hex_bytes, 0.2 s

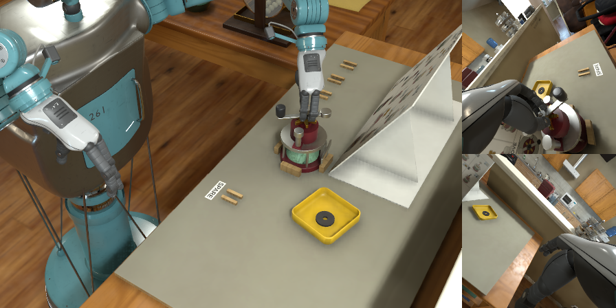R -247 629 640, 0 100 0, 83 0 -55, 96, tips 15 -12 123, 21 106 124, 4 106 125. L 141 796 983, 0 100 -1, -9 0 100, 11, tips 16 -33 125, 24 -59 125, 7 -59 125. Base. Camera 944, -2 68 73, 100 3 0

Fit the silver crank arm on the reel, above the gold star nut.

800800800800800800000800800800800800800800800800800800800800800800E247FD84B81180C7DC8078037D0816800800800
